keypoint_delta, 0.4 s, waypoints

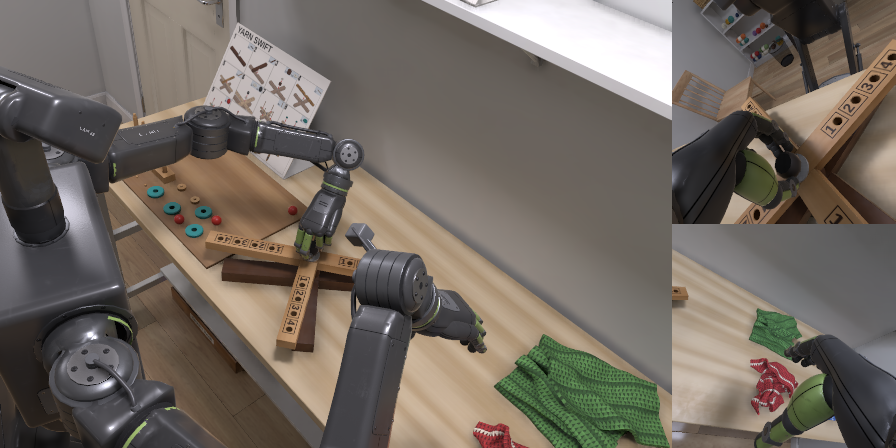R 189 658 480, 0 100 0, 89 0 45, 96, tips 15 -12 123, 21 106 124, 4 106 125, -13 107 122, -28 104 102. L 29 909 912, 0 100 -1, 46 1 89, 31, tips 13 -24 124, 24 -69 125, 6 -69 125, -10 -43 56, -22 -42 51. Base. Camera 1023, 6 67 74, 100 -9 0

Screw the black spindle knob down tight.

R499500501500499499500499499 L500500500471500513528501493t500502500i500497500m500497500r500500501l500500501 B500500500
